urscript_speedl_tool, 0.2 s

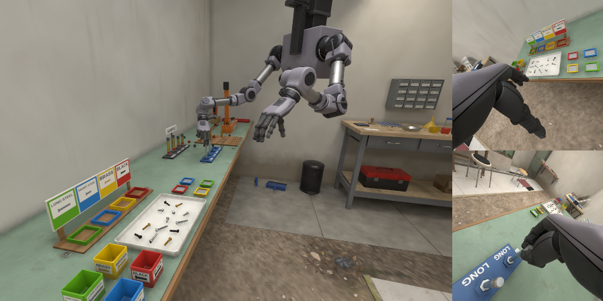R -112 360 1250, 1 100 -4, 16 -4 -99, 3, tips 15 38 124, 21 56 125, 5 55 125, -12 43 56, -28 40 50. L 161 181 739, 0 100 0, 88 0 47, 96, tips 15 12 123, 26 -105 124, 5 -106 125, -16 -106 122, -40 -102 103. Base. Camera 464, 1 31 95, 100 -2 0

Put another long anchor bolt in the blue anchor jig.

speedl(in_tool([-0.002, 0.000, 0.023, 0.00, 0.00, 0.00]), a=5) # right
rq_move(255) # right
set_thumb([0.000, 0.000, 0.000]) # right
set_index([0.000, 0.000, 0.000]) # right
set_middle([0.000, 0.000, 0.000]) # right
set_ring([0.000, 0.000, 0.000]) # right
set_little([0.000, 0.000, 0.000]) # right
speedl(in_tool([0.000, 0.000, 0.000, 0.00, 0.00, 0.00]), a=5) # left
rq_move(0) # left
set_thumb([0.000, 0.000, 0.000]) # left
set_index([0.000, 0.000, 0.000]) # left
set_middle([0.000, 0.000, 0.000]) # left
set_ring([0.000, 0.000, 0.000]) # left
set_little([0.000, 0.000, 0.000]) # left
set_base([0.000, 0.000, 0.00])
